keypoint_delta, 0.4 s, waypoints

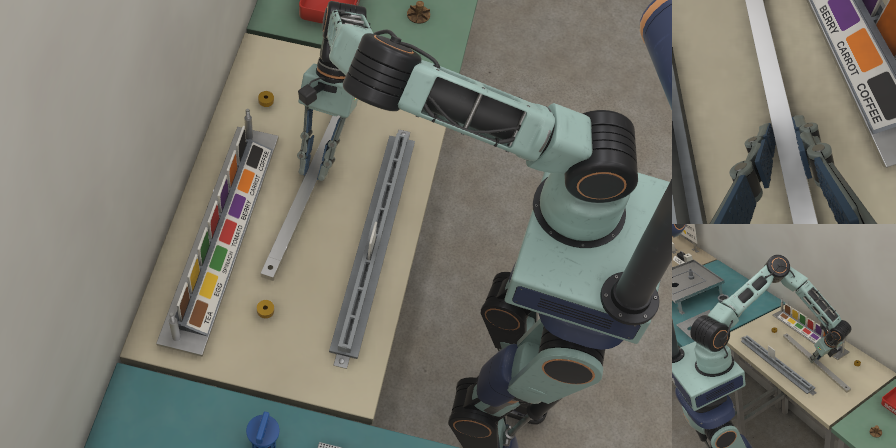R 10 1705 1164, -17 87 -47, -94 0 34, 24. Base. Camera 2585, 2 85 52, 100 -3 0

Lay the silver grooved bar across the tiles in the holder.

R493416495478501508523501492 B500500500
